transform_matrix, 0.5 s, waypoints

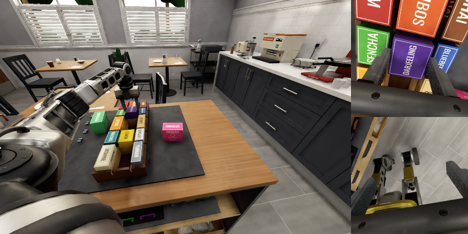R 291 -179 266, 0 0 -100, 0 -100 0, 110. L 451 590 106, 0 0 -100, 69 -72 1, 57. Base. Head 35 35. Camera 112 51 469, 66 47 -58, 58 -81 0
right matrix: 1.000 0.000 0.000 0.291 0.000 -1.000 0.002 -0.179 0.000 -0.002 -1.000 0.266; gripper: 0.110
left matrix: 0.720 0.694 0.005 0.451 0.694 -0.720 -0.004 0.590 0.001 0.006 -1.000 0.106; gripper: 0.057
base: 0.000 0.000 0.000
head: 0.618 0.619

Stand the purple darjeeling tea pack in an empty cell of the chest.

left matrix: 0.721 0.693 0.003 0.452 0.693 -0.721 0.000 0.590 0.003 0.002 -1.000 0.101; gripper: 0.055
